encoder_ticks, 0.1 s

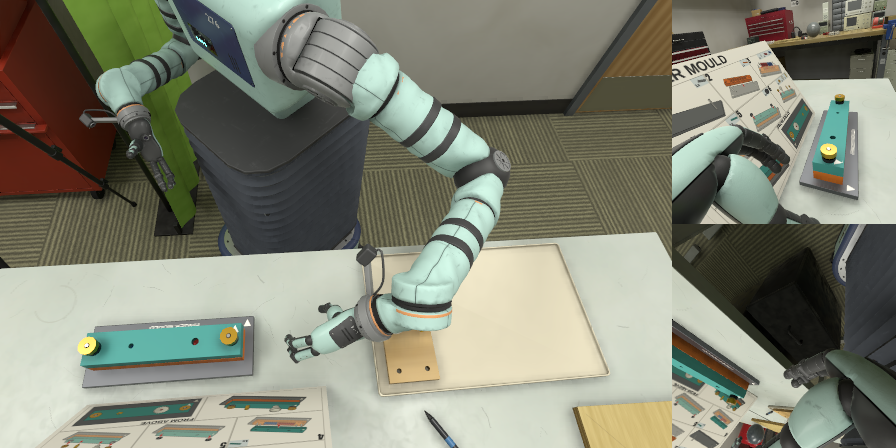R joints -9 18 -21 134 -138 75 -52, 307 -18 133, 43 87 24, -21 36 -91, 81, tips 13 -10 103, 18 89 104, 3 90 105. L joints -27 50 41 117 122 -80 24, 306 437 164, 2 -58 -81, -100 -2 -1, 56, tips 13 -5 104, 18 -74 105, 4 -74 105. Torso joints 218. Base. Camera 417 578 792, -38 -33 -87, -69 72 3
1950,2251,1810,3576,482,2901,1456,81,13,-10,103,18,89,104,3,90,105,1739,2613,2520,3378,3435,1135,2325,56,13,-5,104,18,-74,105,4,-74,105,218,0,0,2048

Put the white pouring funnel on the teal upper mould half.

1949,2251,1810,3576,481,2900,1456,81,13,-10,103,18,89,104,3,90,105,1674,2563,2582,3320,3521,1108,2271,57,12,-5,104,18,-74,105,4,-74,105,218,0,0,2048
